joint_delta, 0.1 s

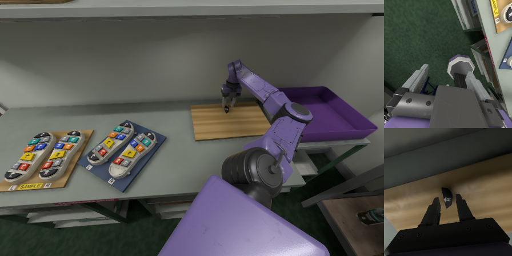R joints 118 106 69 78 43 115 -13, 308 -713 894, 0 0 -100, -80 -60 0, 39. L joints 152 52 44 92 -15 -121 69, 484 332 1131, 0 0 -100, 0 -100 0, 94. Torso joints 703. Base. Head -54 48. Camera 96 -64 1417, 39 -54 -75, -81 -59 0

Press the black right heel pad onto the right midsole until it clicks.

R506503481499512479510500 B500500500
